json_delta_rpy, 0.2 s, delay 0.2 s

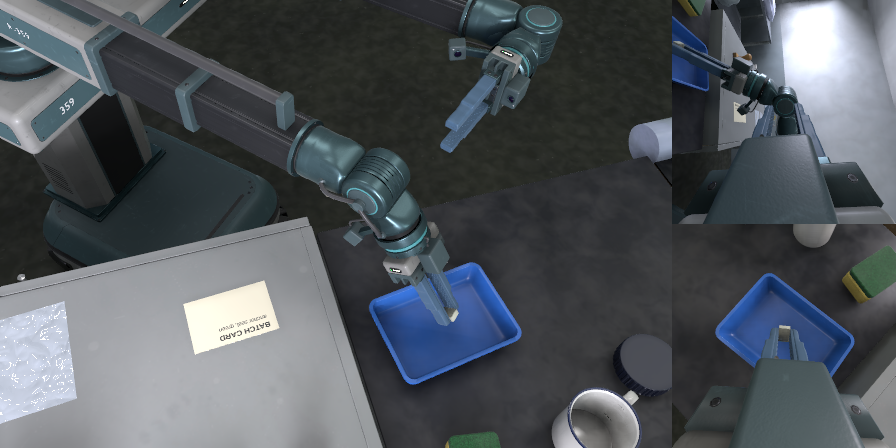R 851 -222 52, 55 -4 -83, -7 -100 0, 15. L 769 -89 251, -13 -99 0, 0 0 100, 30. Camera 885 -631 820, -26 50 -83, 88 48 1

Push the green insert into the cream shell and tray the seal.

{"right": {"position": {"x": 3.0, "y": -1.9, "z": -10.4}, "rotation": {"roll": 0.6, "pitch": 6.7, "yaw": 0.0}, "grip": 0.00}}
